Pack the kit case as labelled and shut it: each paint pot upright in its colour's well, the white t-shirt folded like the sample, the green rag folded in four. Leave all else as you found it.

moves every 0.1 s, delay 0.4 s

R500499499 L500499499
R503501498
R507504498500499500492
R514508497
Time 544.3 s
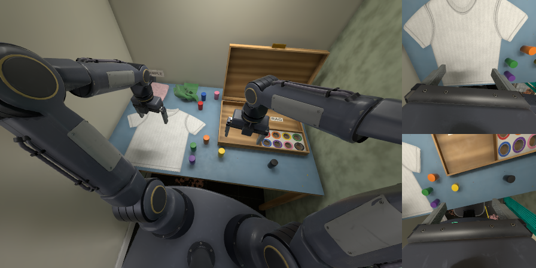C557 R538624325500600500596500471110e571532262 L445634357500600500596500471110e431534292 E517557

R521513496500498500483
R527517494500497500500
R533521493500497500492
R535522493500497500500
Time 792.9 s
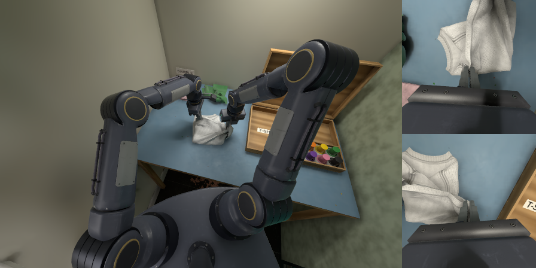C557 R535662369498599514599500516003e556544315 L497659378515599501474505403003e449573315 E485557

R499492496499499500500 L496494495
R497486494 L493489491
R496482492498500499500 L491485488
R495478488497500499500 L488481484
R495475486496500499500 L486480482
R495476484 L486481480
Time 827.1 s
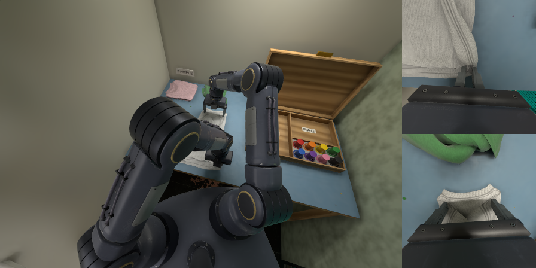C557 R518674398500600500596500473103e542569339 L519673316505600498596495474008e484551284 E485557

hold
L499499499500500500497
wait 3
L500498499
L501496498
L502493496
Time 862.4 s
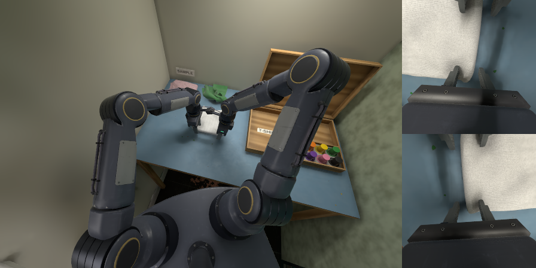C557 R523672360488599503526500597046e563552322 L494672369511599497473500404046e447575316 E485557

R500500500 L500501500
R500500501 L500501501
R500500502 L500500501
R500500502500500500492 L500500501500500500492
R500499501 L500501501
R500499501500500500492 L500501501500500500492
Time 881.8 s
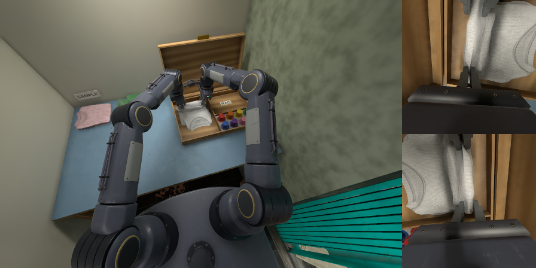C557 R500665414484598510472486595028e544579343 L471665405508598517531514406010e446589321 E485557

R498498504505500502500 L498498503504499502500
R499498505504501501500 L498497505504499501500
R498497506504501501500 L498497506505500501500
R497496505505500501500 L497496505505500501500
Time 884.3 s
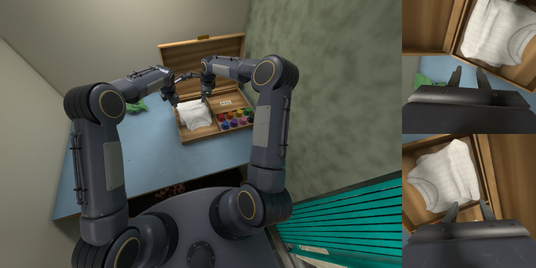C557 R501648407486597519499481598051e546561333 L459646392499596529559524423035e439558305 E485557

R496497492496514500503 L479497492499485497503
R496498494497516501500 L479499496501485497500
R496499495498516501504 L480500500502486497500
R496499495499516500500 L480500503502486497500
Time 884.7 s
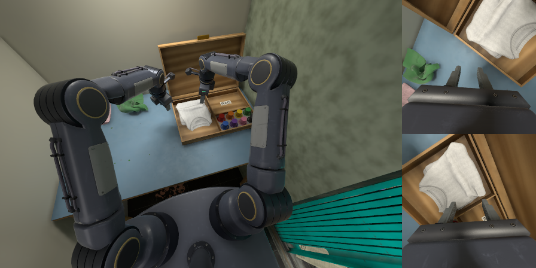C557 R500646404489599513517488598062e544560333 L451644385498597526575519436039e435553301 E485557

R495499495499516500503 L480501506501486497500
R495499495499516501500 L479502506501486497500
R494500495499515501504 L479502507502486497503
R494500495499516500500 L479502507502486497500
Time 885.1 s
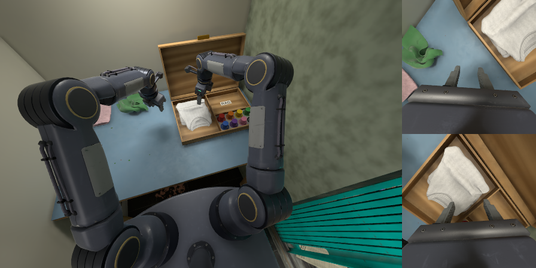C557 R499646401492599511541494591069e540558332 L441644384496597526589515456042e432552299 E485557

R493501495498516500503 L480502507502486497504
R494501496498516501500 L479502507502486497500
R494500496499516501504 L479502506502486497506
R493500495499516500500 L480502506502486497500
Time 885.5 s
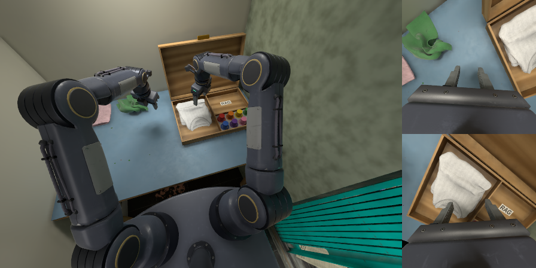C557 R496646400493599511562495578076e537557331 L432645387495596527597511477042e430554300 E485557

R493500495499516500504 L479502507502485497507
R494500496499516501500 L479502507502485497500
R494501496499516501500 L480502507502486497500
R494501496499514500500 L482501506502488498500
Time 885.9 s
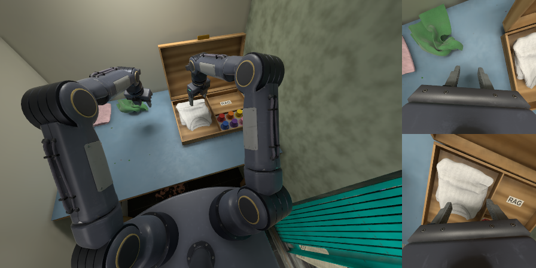C557 R494647398495599510579498561083e533557330 L423646390494596528600507498042e428557302 E485557

R495500496499512500503 L484501504501489498500
R497499497499509501500 L489500503501492498500
R498499498499506501500 L493500502501495499500
hold
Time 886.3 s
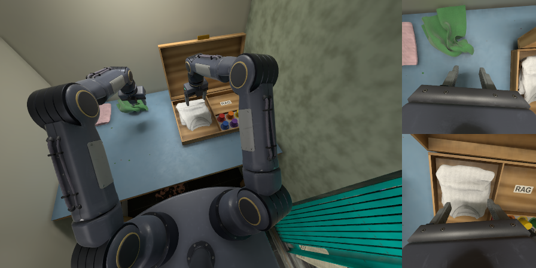C557 R491647397497600509591499541087e529557329 L414647394492595529598502519049e426560305 E485557

R500500499
hold
hold
hold
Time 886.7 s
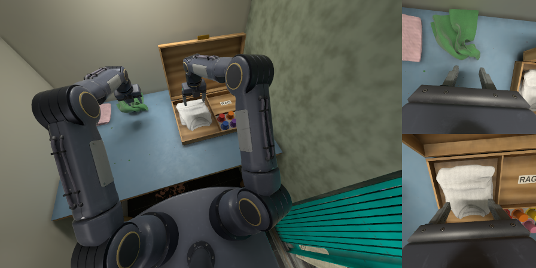C557 R489647396497600508596500530090e528557329 L410647395491595530596500529049e426562306 E485557

hold
hold
R501499499
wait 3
R499501501501500500500 L501501500
R498503504502500500497 L503505501500500500496
R496507509502500500500 L506510503
R494510514503500501500 L508514504500500500492
R493513518504500502497 L510518506
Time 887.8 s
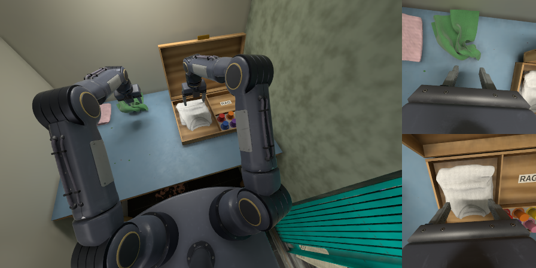C557 R489648396497600508596500529090e528557329 L410648395491595530596500529049e426562306 E485557

R491515520505500502494 L512521507500500500494
R491516521506500501500 L512522507
R491517520506500501500 L510522507
R494519516 L507522507
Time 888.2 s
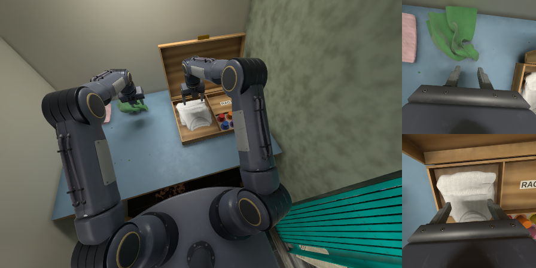C557 R487651401497599512596500529084e526560331 L412653397491595529596500529041e427564308 E485557

R496522512502500501500 L505523507
R497522507 L501521506
R498520504 L499519505
R499513502500500500497 L499512503
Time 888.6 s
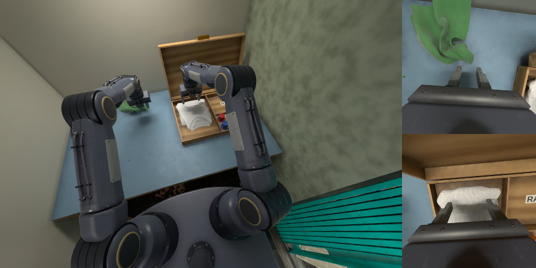C557 R483660411495598519596499529081e521570337 L417664401491595529596500529035e430573314 E485557

R500508501 L500507502501500500492
hold
R500501499500500500496 L501500499
R500500499500500500509
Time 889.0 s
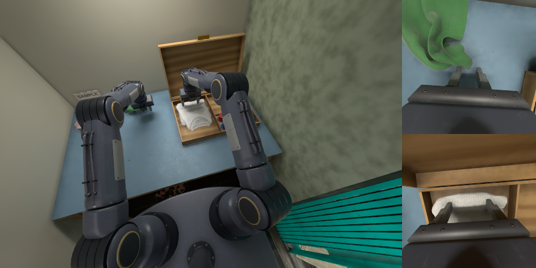C557 R482668413494598520596500529081e520577339 L417672403491595529596500529035e430580317 E485557

L502499499
R501497497 L502499499500500500492
R502493494500500500497
R503487490 L501499500500500500492
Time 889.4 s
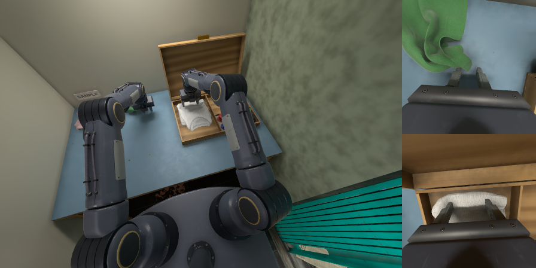C557 R482669414494598520596500529077e520577340 L418673404491595530596500529027e430580317 E485557

R504482487
R505477484501500500492 L501499499500500500496
R506474482500500500492
R506473481500500500493 L500499499500500500497
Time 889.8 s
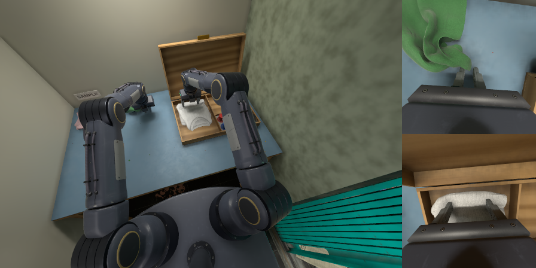C557 R483667411494598519596500529080e521574338 L418673404491595530596500529011e430581317 E485557

R505475481500500500495e511479487 L500499499
R505477482e511481488
R505479485
R503485489
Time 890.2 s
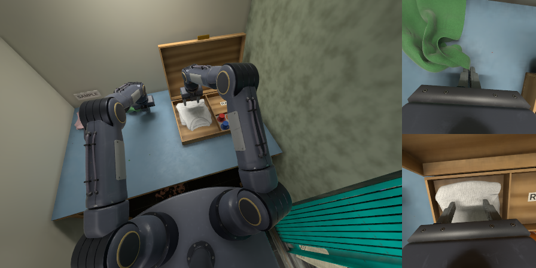C557 R485657405494598520596500529065e524563332 L418673404491595529596500529002e430581317 E485557

R502491493
R501496496
hold
hold
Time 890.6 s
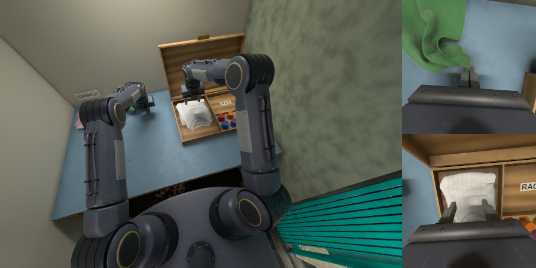C557 R487649399494598520596500529061e528556328 L418673404491595529596500529002e430581317 E485557

hold
R500499497500498500500 L500495498501500500500
R500498494500496500496 L500489497502500501500
R499497488501493500500 L500480495504500501500
R499496482501489501494 L500473493505500502500
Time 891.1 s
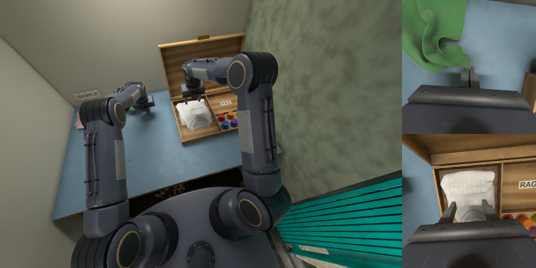C557 R487647398494598520596500529061e528554327 L418673404491595529596500529002e430581317 E485557

R498494478502486501500 L499466491506500502500
R498495476502485501496 L499462491507500502500
R496495475501484501500 L498459490507500502500
R497495475501484501500 L498459489507500503500
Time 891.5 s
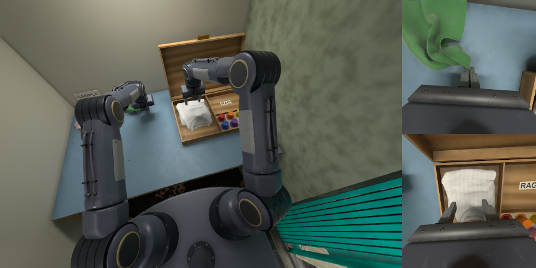C557 R487647394492598520593500537061e531551324 L418667403490594533596500529002e431573313 E485557

R495496477502484502500 L498461488507501502500
R494497478503484503497 L497461487508502502500
R493498481503484504500 L496462486508503502500
R492498482503485505500 L496462484507504502500
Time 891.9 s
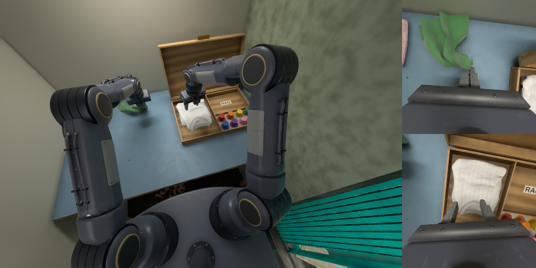C557 R486645385486597520582500557052e537547320 L417651399487590543596500529002e432558305 E485557

R492498483503486505500 L495463483507505502500
R491499483503486506500 L495462483507505501500
R490499484503486506500 L496463483507505501500
R489499484504485505497 L495463482507505502500
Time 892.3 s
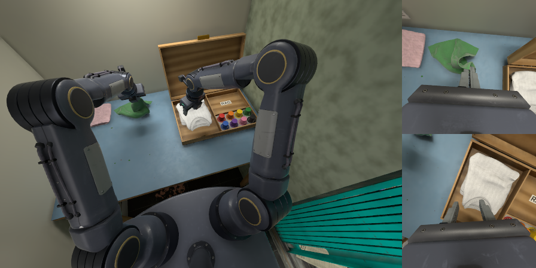C557 R483644376477595520566501575049e543544318 L416635394486583553597499526002e431546292 E485557

R489500485504485505500 L496464481507505502500
R489500485503486506500 L496465480507505501500
R489500486502487505500 L496466478505505501500
R488500486502488505500 L495467475504505501500
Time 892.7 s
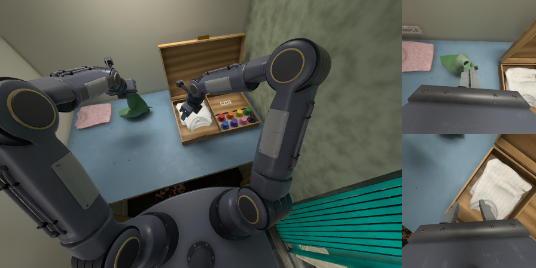C557 R479644369465592518549501587049e548544317 L414619387489577563598499519002e426538278 E485557

R488500487501489504500 L496469473503505500500
R489500488500490504496 L496471471503505500500
R488500489500490504500 L496472470503505500500
R488501490501490503500 L497473470502505500500
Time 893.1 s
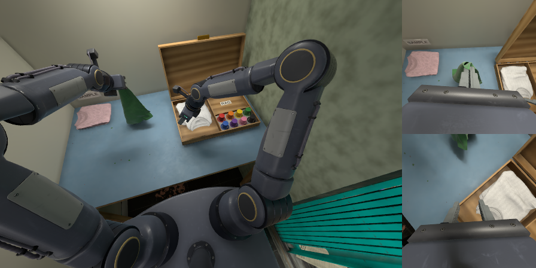C557 R474644364456589514532500595046e552546319 L412606379491571570599500512002e422534266 E485557

R488501490501490503500 L497473471502505500500
R488500490500490504500 L497473471502505500500
R490501491500492503500 L497476473502505500500
R491500493501493503500 L498479477502504500500
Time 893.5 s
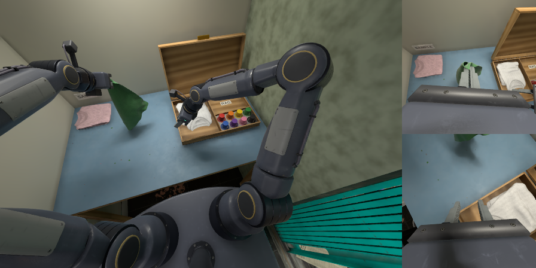C557 R468644359448585507514501599042e555550323 L410592366497567574600500504002e417531245 E485557

R493500495500495502500 L498485483501503500500
R496500497500497501500 L500490489501502500500
L500495495
hold
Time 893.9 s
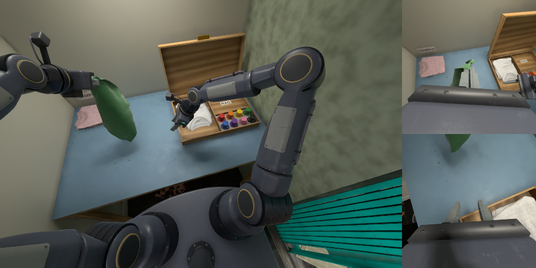C557 R464645355444583500501500600042e556554327 L408581354502565576600500497002e416532231 E485557

hold
hold
hold
hold
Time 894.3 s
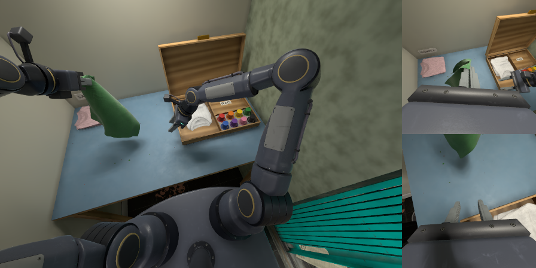C557 R462645354443582498497500600042e556555328 L408578351504564577600500495002e416532228 E485557

hold
L502499500
hold
L501499499
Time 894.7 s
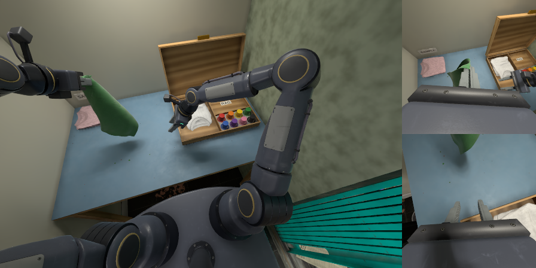C557 R462645354443582498497500600042e556555328 L408578351504564577600500495002e416532228 E485557

hold
hold
hold
E514499
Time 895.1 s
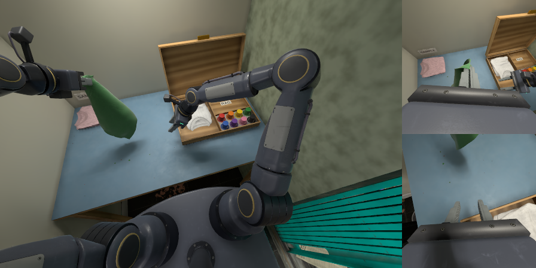C557 R462645354443582498497500600042e556555328 L408578351504564577600500495002e416532228 E485557

E540496
E566493
E577492
E563494
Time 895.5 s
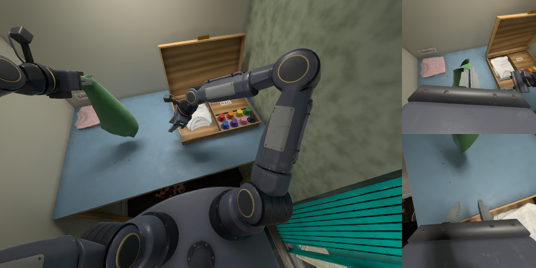C557 R462645354443582498497500600042e556555328 L408578351504564577600500495002e416532228 E485557

hold
hold
hold
hold
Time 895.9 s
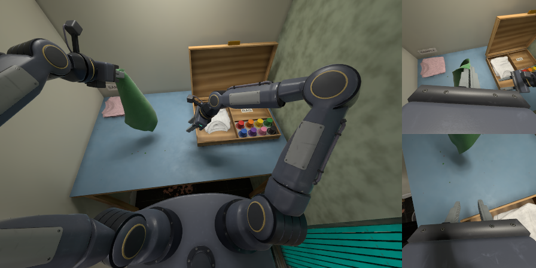C556 R489645359444582510518500598042e575556313 L436578367520564574596500473002e418532246 E497556

hold
hold
hold
hold
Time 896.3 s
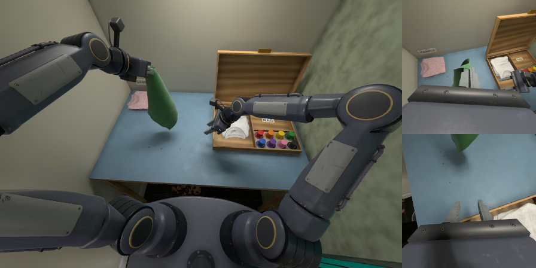C555 R506646359446582518531500595042e585556302 L454578374530564571592500461002e420533256 E505555

hold
hold
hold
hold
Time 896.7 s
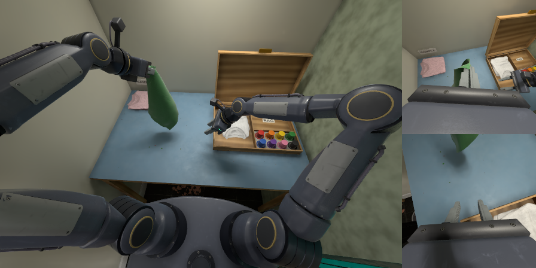C555 R506646359446582518531500595042e585556302 L454578374530564570592500461002e420533256 E505555

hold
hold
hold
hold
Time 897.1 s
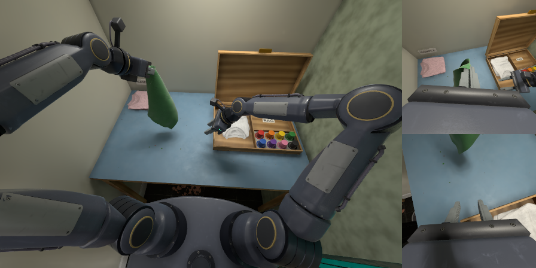C555 R506646359446582518531500595042e585556302 L454578374530564571592500461002e420533256 E505555

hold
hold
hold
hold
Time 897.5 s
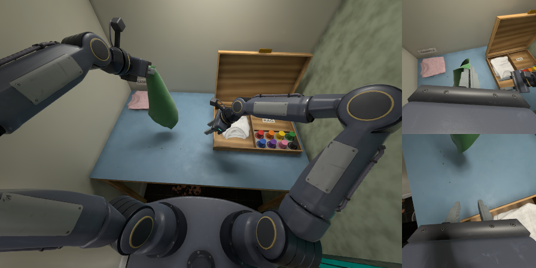C555 R506646359446582518531500595042e585556302 L454578374530564571592500461002e420533256 E505555

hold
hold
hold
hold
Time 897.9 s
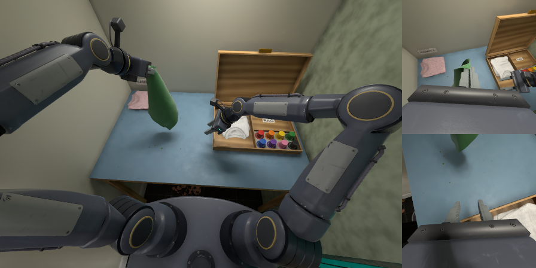C555 R506646359446582518531500595042e585556302 L454578374530564570592500461002e420533256 E505555

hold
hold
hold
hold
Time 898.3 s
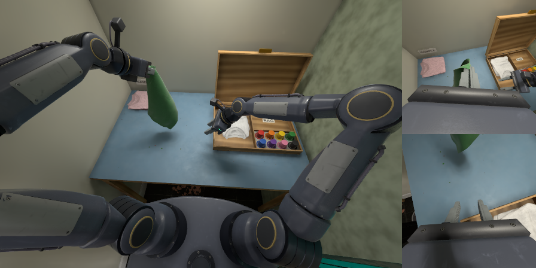C555 R506646359446582518531500595042e585556302 L454578374530564571592500461002e420533256 E505555

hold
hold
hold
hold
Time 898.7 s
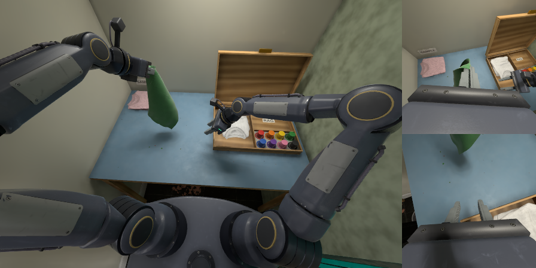C555 R506646359446582518531500595042e585556302 L454578374530564571592500461002e420533256 E505555

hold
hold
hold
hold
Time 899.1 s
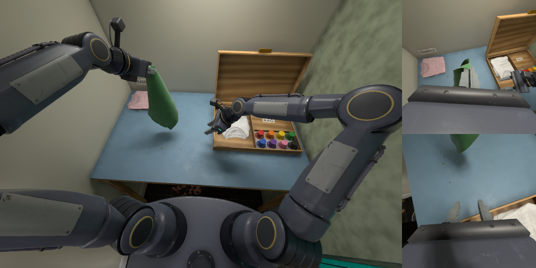C555 R506646359446582518531500595042e585556302 L454578374530564571592500461002e420533256 E505555

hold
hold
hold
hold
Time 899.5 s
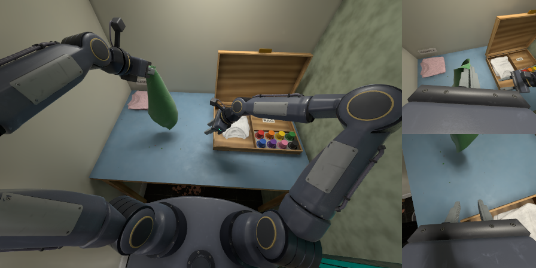C555 R506646359446582518531500595042e585556302 L454578374530564571592500461002e420533256 E505555

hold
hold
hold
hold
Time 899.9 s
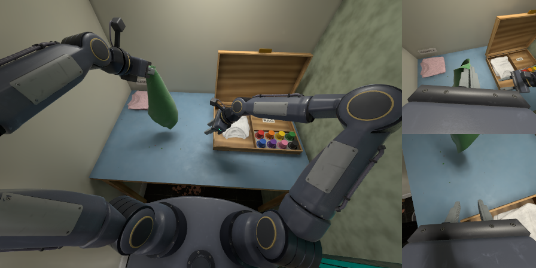C555 R506646359446582518531500595042e585556302 L454578374530564571592500461002e420533256 E505555

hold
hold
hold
R501499496500499500500 L503499500500501500500
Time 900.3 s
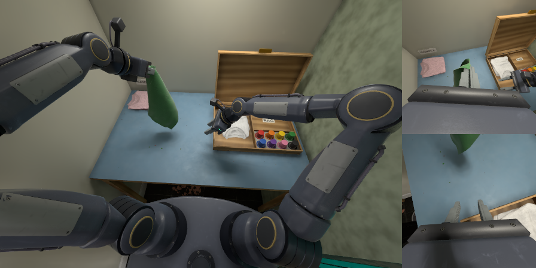C555 R506646359446582518531500595042e585556302 L454578374530564570592500461002e420533256 E505555

R501500493 L506500502500502500500
R502500489500499499500 L510500506500504500500
R503500486500498498500 L514500509500506500500
R504501481499498498500 L519501511500507500500
R505502479499498498500 L521501512501508500500
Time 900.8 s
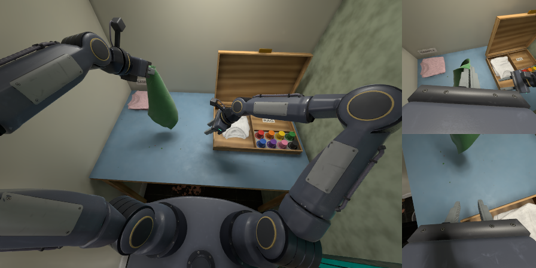C555 R506646358446582517530500595042e586556301 L455578374531564570592500460002e421532257 E505555

R505501478499497498500 L522501512501509500500
R505501478500497497500 L522501512500508500500
R505501478499497497500 L522501513500508500500
R505501478499497498500 L521500513501509500500
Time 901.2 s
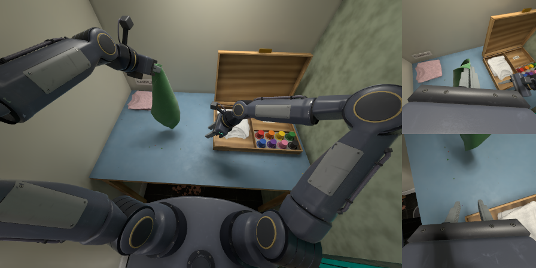C555 R507646353447584516528500596042e586554299 L460579378536565568589500454002e422532262 E505555

R505502478499497498500 L522501513501509499500
R504502478500497497500 L522501513500508499500
R504501478500497497500 L522502512500508500500
R503501478499498497497 L520503512500508500500
